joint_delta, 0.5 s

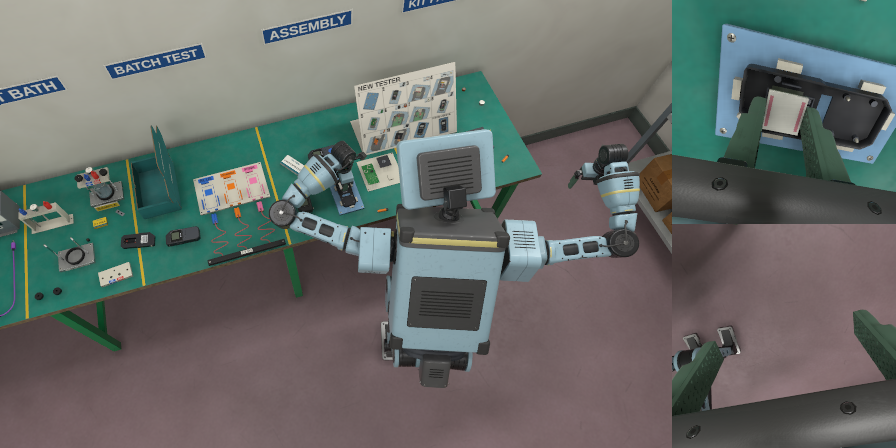R joints 36 97 25 96 100 -110 10, 419 -561 94, 0 0 -100, -1 -100 0, 110. L joints 147 79 -88 125 -76 104 -21, 410 371 41, 0 0 -100, -94 -35 0, 31. Torso joints 203. Base. Camera -637 311 1733, 46 4 -89, 6 -100 -1

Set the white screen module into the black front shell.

L483506494509484483499497
